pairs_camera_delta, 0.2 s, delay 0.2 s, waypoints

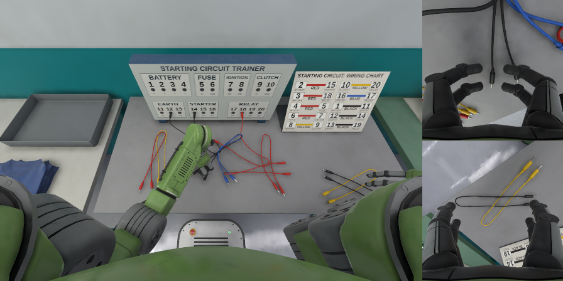R 645 175 611, 3 44 90, -87 -42 24, 126, tips 18 -74 147, 18 74 147, -18 74 147, -18 -74 147. L -56 122 794, -5 54 84, 72 60 -35, 32, tips 18 24 131, 18 -24 131, -18 -24 131, -18 24 130. Base. Head 0 60. Camera 1597, 0 -50 -87

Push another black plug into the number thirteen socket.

R: position x=+0 y=+0 z=+0 rotation rx=-0.4 ry=-0.2 rz=-0.4 index index_x=+0 index_y=+0 index_z=+0 middle middle_x=+0 middle_y=+0 middle_z=+0 | L: position x=+0 y=+8 z=+13 rotation rx=+0.1 ry=+0.1 rz=-0.3 grip=-10 thumb thumb_x=+0 thumb_y=-5 thumb_z=+0 index index_x=+0 index_y=+5 index_z=+0 middle middle_x=+0 middle_y=+5 middle_z=+0 ring ring_x=+0 ring_y=-5 ring_z=+0 | base forward=+0 left=+0 turn_left=+0.0 | head pan=+0.5 tilt=-0.4
